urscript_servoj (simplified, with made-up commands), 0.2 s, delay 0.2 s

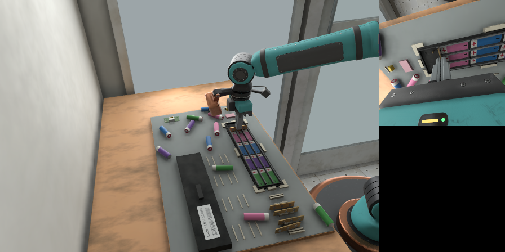R joints 47 -3 111 0 72 -28, 436 -409 38, 0 -1 -100, 34 94 0, 1. Camera 993 235 648, -39 -71 -58, -86 51 -6
servoj([0.8281, -0.0505, 1.9288, -0.0009, 1.2557, -0.4858])
rq_move(253)

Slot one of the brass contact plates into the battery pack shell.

servoj([0.8280, -0.0518, 1.9307, -0.0010, 1.2558, -0.4852])
rq_move(193)
